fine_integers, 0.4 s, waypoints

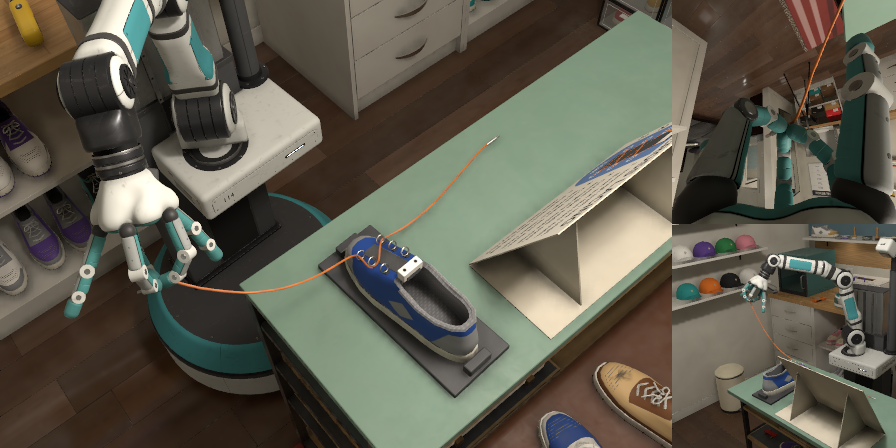R 553 -333 352, 54 -28 -79, 84 9 54, 3, tips 0 -8 133, 96 -31 142, 7 8 134, -6 9 134, -101 -33 139. Base. Camera 1087 -420 1114, -48 33 -81, 66 75 -8
55291,-33288,35155,17623,17788,2545,343,0,-810,13290,9624,-3110,14204,662,787,13356,-646,861,13363,-10057,-3298,13947,0,0,0

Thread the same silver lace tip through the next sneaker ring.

58266,-24176,34742,16891,18346,4072,0,0,-367,12964,9617,-3106,14211,259,397,12999,-264,450,12998,-10254,-3367,13787,-3,13,0
